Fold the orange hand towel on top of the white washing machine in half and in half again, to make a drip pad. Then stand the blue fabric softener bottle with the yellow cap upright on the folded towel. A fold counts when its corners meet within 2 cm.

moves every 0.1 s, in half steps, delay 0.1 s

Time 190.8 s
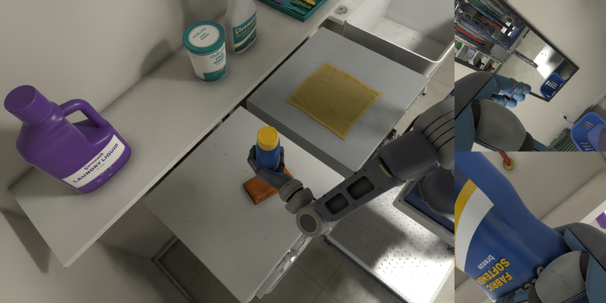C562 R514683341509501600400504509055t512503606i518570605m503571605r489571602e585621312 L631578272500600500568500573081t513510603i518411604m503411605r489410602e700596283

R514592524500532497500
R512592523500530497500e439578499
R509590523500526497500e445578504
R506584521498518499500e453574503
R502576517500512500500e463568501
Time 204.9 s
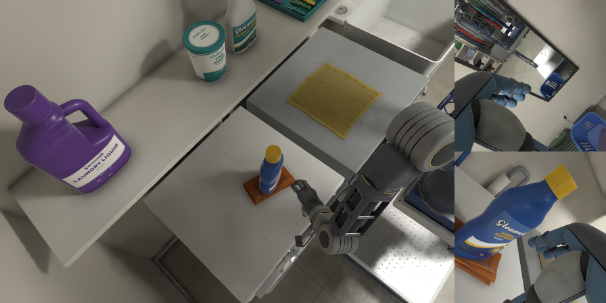C562 R538727320491595530471469591081t513489603i518586605m503590605r489585603e583623316 L631578272500600500568500573081t513510603i518411604m503411605r489410602e699596283

Rm502500500r502447464
Rr502464455
Rr501488468
Rr501499487
Rr500500495
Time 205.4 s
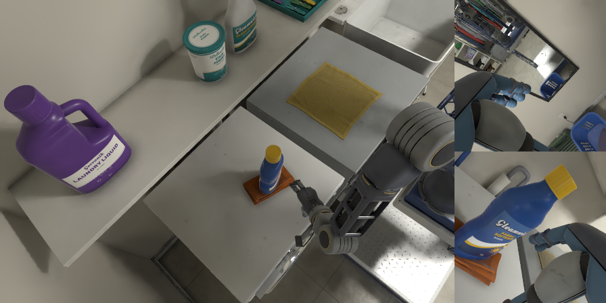C562 R538727320491595530471469591081t513489603i520589604m505590605r491534559e583623316 L631578272500600500568500573081t513510603i518411604m503411605r489410602e699596283

R502494501r500500496
R501470506496494499500
R500444510493486496500
R501430511489482494500
R500428513489482494500
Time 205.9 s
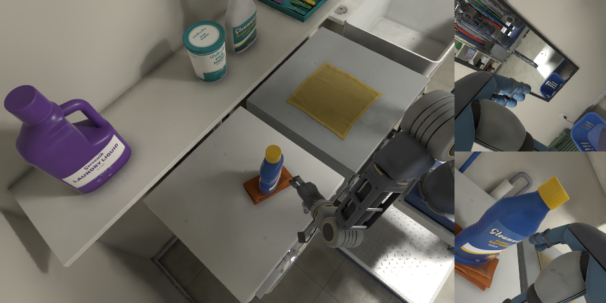C562 R538717321491597524463474589081t513489603i520589604m505590605r491534555e592615320 L632578272500600500568500573081t513510603i518411604m503411605r489410602e699596283

R497424516489480494500
R495424519489478494500
R487428531488478493500
R479438545488476493500
R471454557488478493500
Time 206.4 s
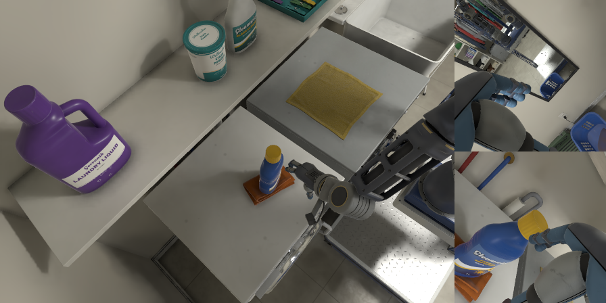C562 R535698328494599512444486582081t513489603i520589604m505590605r491534555e612603326 L632578272500600500568500573081t513510603i518411604m503411605r489410602e699596283

R466472563489480494500e520496535
R464484566491482495500
R465490564491484495500
R466492560491486495500
R468496557493486496500
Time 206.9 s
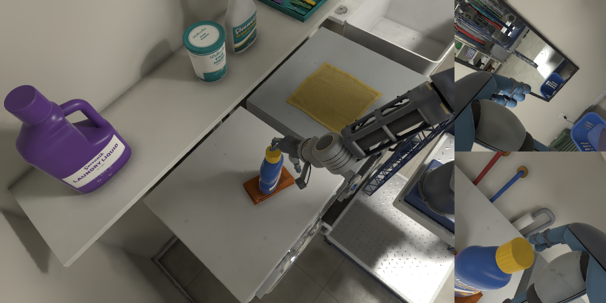C562 R525694344498600502431497572081t513489603i520589604m505590605r491534555e613604335 L632578272500600500568500573081t513510603i518411604m503411605r489410602e699596283

R473506545495490496500
R478514533498494499500
R488512518
hold
hold
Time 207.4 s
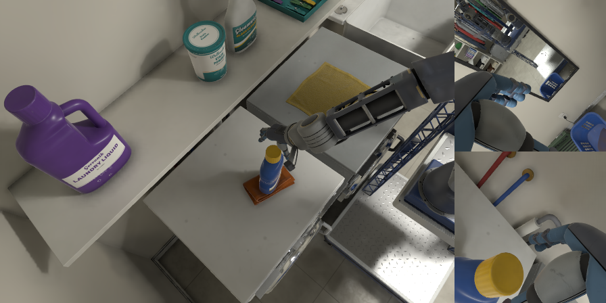C562 R520696351500600500427500568081t513489603i520589604m505590605r491534555e610607341 L631578272500600500568500573081t513510603i518411604m503411605r489410602e699596283

hold
hold
hold
R501496498
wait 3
R502512501498500499500
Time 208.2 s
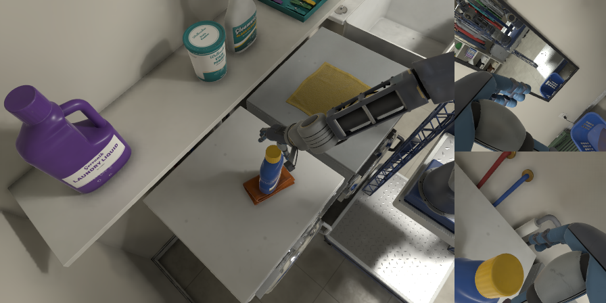C562 R520696351499600500427499568081t513489603i520589604m505590605r491534555e610606340 L631578272500600500568500573081t513510603i518411604m503411605r489410602e699596283

R497526503
R497532503
R499532502
R502528501
R502522501
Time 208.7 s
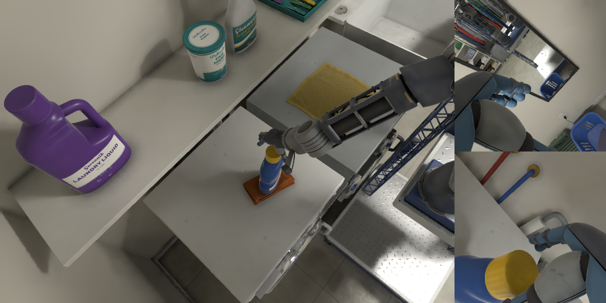C562 R519704352500600500427500568081t513489603i520589604m505590605r491534555e605609342 L631578272500600500568500573081t513510603i518411604m503411605r489410602e699596283

R502512501
hold
hold
Rt500505501i500495501m500495500
hold
Ri500494501m500495500
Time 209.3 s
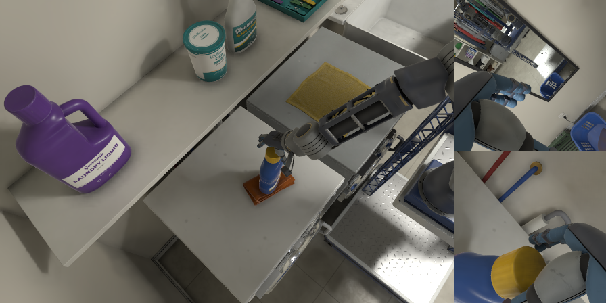C562 R519706352500600500427500568081t513492604i520586605m505587605r491534555e604610342 L631578272500600500568500573081t513510603i518411604m503411605r489410602e699596283

Rt499506500i500495500m500494500
Rt499506500i500495500
Rt500505500i500496500m500495500
Rt500505500i500496500m500495500
Rt500506500i500495500m500495500
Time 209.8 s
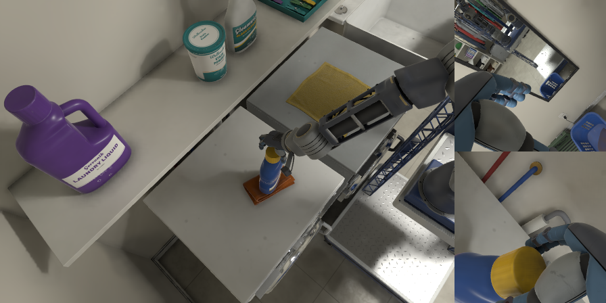C562 R519706352500600500427500568067t513500604i519579605m505580605r491534555e604610342 L631578272500600500568500573081t513510603i518411604m503411605r489410602e699596283

Rt500506500m500495500
Rt500506500i501496500m500495500
Rt500505500i501495500m500495500
Rt500505500m500495500
Rt500499500i500495500m500495500
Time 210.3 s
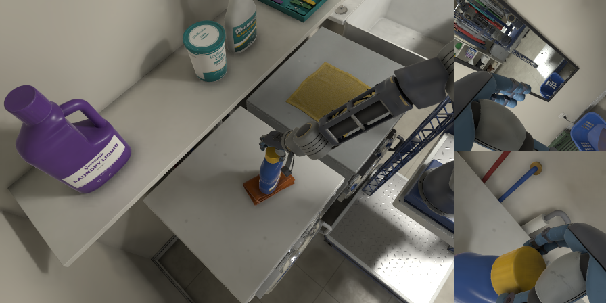C562 R519706352500600500427500568052t513507604i520571605m505572605r491534555e604610342 L631578272500600500568500573081t513510603i518411604m503411605r489410602e699596283

Rt500499500i500495500m500495500
Ri500495500m500495500
Ri500495500m500495500
Ri500495500m500495500
Ri499500500m500495500
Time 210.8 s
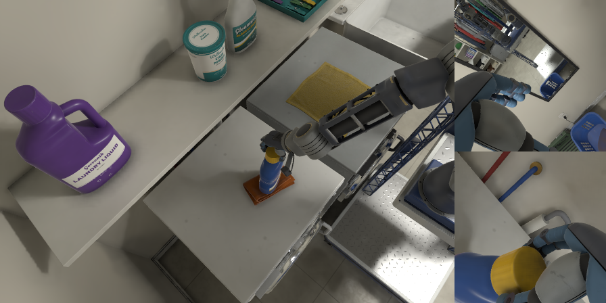C562 R519706352500600500427500568047t512506604i520565605m505565605r491534555e604610342 L631578272500600500568500573081t513510603i518411604m503411605r489410602e699596283

Rt501513499i499496499m500496499
Rt503535493i498486497m500488496r500500498
Rt505551481i498476493m499479491
Rt506553477i497473491m499476489r500500497
Rt507552475i497470489m499473487
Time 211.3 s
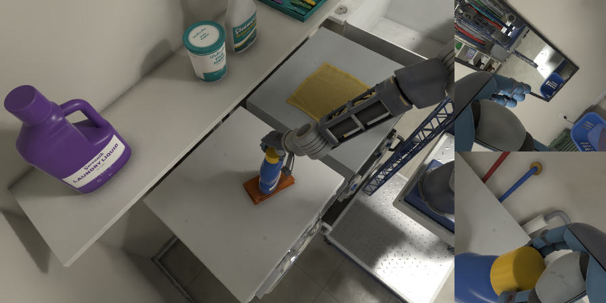C562 R519706352500600500427500568041t512510604i520564605m505563605r491534554e604610342 L631578272500600500568500573081t513510603i518411604m503411605r489410602e699596283

Rt508552475i497469489m500472487r500500498
Rr500500498
Rt506547480i495473491m499475490r500500498
Rt505544483i494474492m503480492r500500498
Rt506551476i493470489m503478489r500501498
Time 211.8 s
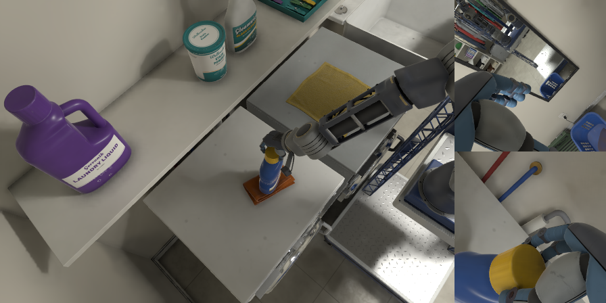C562 R519706352500600500427500568039t513510604i523564605m502560605r491534551e604610342 L631578272500600500568500573081t513510603i518411604m503411605r489410602e699596283

R503490500t506552474i494468488m501476488r500501498
R503482500t505550477i496469489m501476489r500501498
R502474501r500501498
R502468501t503552474i503468488m502475488
R503468503500510500500r500501499
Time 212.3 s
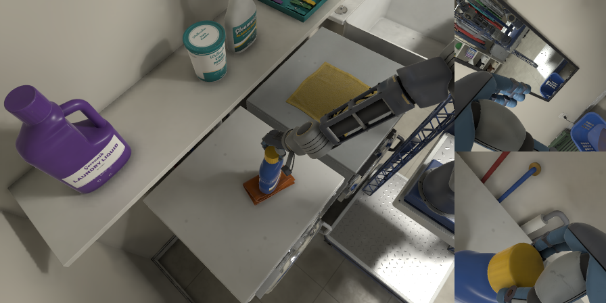C562 R519703352500600500427500568040t515511605i518564605m505561605r491535547e606609341 L631578272500600500568500573081t513510603i518411604m503411605r489410602e699596283

R506472505500520500500
R509470505499528502500
R511476506499532502500t501552474i505467488m507479489
R511486506500534500500
R511492506500536500500t499552474
